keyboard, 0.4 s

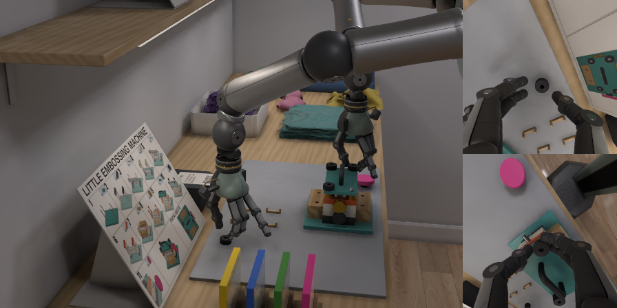R 314 633 1605, 1 100 0, 70 0 -71, 26, tips 0 -20 145, 23 10 144, 0 24 147, -23 83 143. L -12 713 1403, -1 100 0, -72 -1 69, 40, tips 0 29 145, 23 -28 147, 0 -28 147, -23 -103 129. Base. Camera 765, 0 35 94, 100 1 0

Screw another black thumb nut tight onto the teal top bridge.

R> r1 s1 q51 z10 thumb 0 -7 0 index 0 12 2 middle 0 1 0 ring 0 15 -10 L> x1
